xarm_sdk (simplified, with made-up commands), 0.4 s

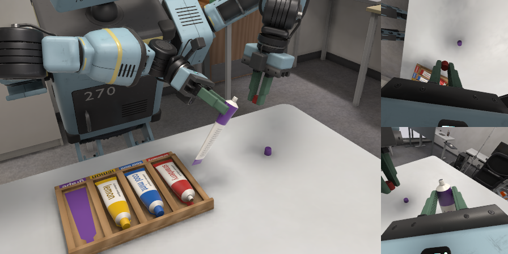R 514 148 178, 84 39 -37, 54 -69 49, 36. L 463 265 153, -2 -24 -97, 96 28 -9, 17. Base. Camera 1117 -204 553, -78 35 -51, 43 90 -5
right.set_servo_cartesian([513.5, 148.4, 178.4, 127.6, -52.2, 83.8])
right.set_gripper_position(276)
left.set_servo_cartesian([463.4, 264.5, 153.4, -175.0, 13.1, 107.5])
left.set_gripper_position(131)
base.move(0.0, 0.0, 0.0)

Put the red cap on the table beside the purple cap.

right.set_servo_cartesian([513.4, 148.1, 179.0, 127.4, -52.1, 84.0])
right.set_gripper_position(229)
left.set_servo_cartesian([450.2, 281.0, 57.9, -179.4, 1.8, 103.1])
left.set_gripper_position(74)
